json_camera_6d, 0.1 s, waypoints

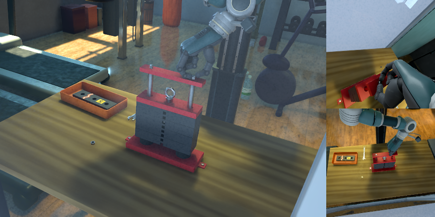R 80 -81 800, -7 87 50, -98 3 -19, 2, tips 17 34 106, 20 58 109, 7 44 66, -10 41 58, -21 39 53. Base. Camera 1395, 7 -87 -49
{"arm": {"position": [0.080, -0.081, 0.800], "rotation": [0.180, 0.501, -0.847, -0.981, 0.029, -0.192], "gripper": 0.002, "thumb": [0.017, 0.034, 0.106], "index": [0.020, 0.058, 0.109], "middle": [0.007, 0.044, 0.066], "ring": [-0.010, 0.041, 0.058], "little": [-0.021, 0.039, 0.053]}, "base": [0.000, 0.000, 0.000]}

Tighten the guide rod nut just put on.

{"arm": {"position": [0.080, -0.080, 0.799], "rotation": [-0.122, 0.486, -0.866, -0.990, -0.121, 0.071], "gripper": 0.000, "thumb": [0.019, 0.040, 0.103], "index": [0.020, 0.049, 0.104], "middle": [0.007, 0.044, 0.064], "ring": [-0.010, 0.041, 0.057], "little": [-0.021, 0.040, 0.052]}, "base": [0.000, 0.000, 0.000]}
